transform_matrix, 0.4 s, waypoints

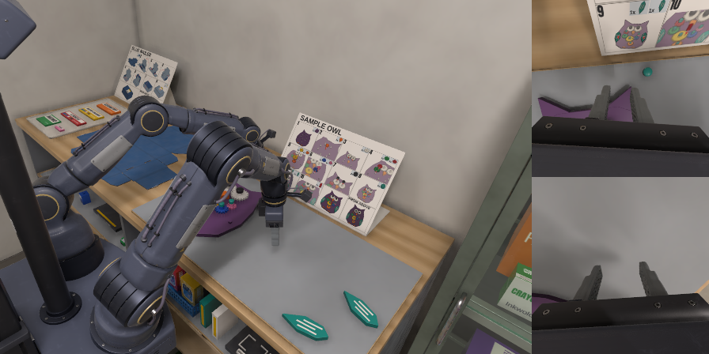R 494 -224 90, 7 -8 -99, -78 -63 0, 55. L 694 8 86, 36 -6 -93, -17 -99 0, 29. Base. Camera -141 -694 799, 65 53 -55, 67 -74 7
right matrix: 0.627 -0.776 0.070 0.494 -0.771 -0.631 -0.081 -0.224 0.107 -0.003 -0.994 0.090; gripper: 0.055
left matrix: 0.918 -0.168 0.358 0.694 -0.157 -0.986 -0.060 0.008 0.363 -0.001 -0.932 0.086; gripper: 0.029
base: 0.000 0.000 0.000

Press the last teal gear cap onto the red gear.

right matrix: 0.365 -0.930 0.026 0.495 -0.928 -0.366 -0.061 -0.328 0.067 -0.002 -0.998 0.090
left matrix: 0.900 -0.174 0.400 0.725 -0.159 -0.985 -0.071 -0.053 0.406 0.001 -0.914 0.056
